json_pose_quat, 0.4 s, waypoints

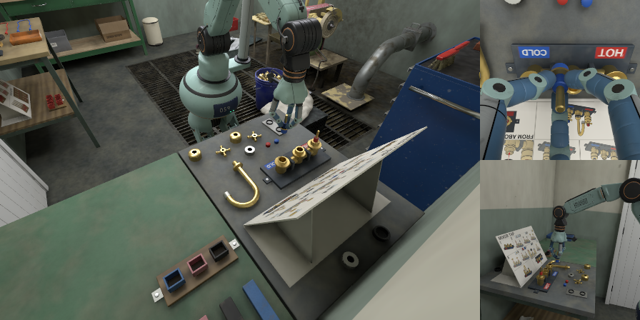R 520 -69 157, 0 0 -100, 50 86 0, 11, tips 0 -13 146, 12 7 146, -12 6 146. Base. Camera 919 -522 600, -57 39 -72, 57 82 0
{"arm": {"position": [0.520, -0.069, 0.157], "rotation": [0.001, -0.261, -0.965, 0.000], "gripper": 0.011, "thumb": [0.000, -0.013, 0.146], "index": [0.012, 0.007, 0.146], "middle": [-0.012, 0.006, 0.146]}, "base": [0.000, 0.000, 0.000]}

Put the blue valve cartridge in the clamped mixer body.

{"arm": {"position": [0.577, -0.118, 0.128], "rotation": [-0.004, -0.265, -0.964, 0.001], "gripper": 0.000, "thumb": [0.000, -0.006, 0.143], "index": [0.002, 0.001, 0.141], "middle": [-0.003, 0.001, 0.141]}}
